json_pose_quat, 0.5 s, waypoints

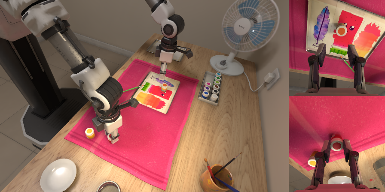R 645 -225 796, 0 0 -100, 91 -42 0, 28. L 701 127 851, 0 0 -100, 25 -97 0, 48. Camera 819 -437 1301, -22 64 -74, 91 41 9
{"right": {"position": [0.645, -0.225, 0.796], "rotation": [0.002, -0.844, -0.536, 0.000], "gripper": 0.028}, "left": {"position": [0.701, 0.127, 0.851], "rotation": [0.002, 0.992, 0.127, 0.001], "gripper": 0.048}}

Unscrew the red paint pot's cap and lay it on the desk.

{"right": {"position": [0.645, -0.224, 0.796], "rotation": [0.001, -0.844, -0.537, 0.000], "gripper": 0.000}, "left": {"position": [0.702, 0.127, 0.851], "rotation": [0.002, 0.992, 0.127, 0.002]}}
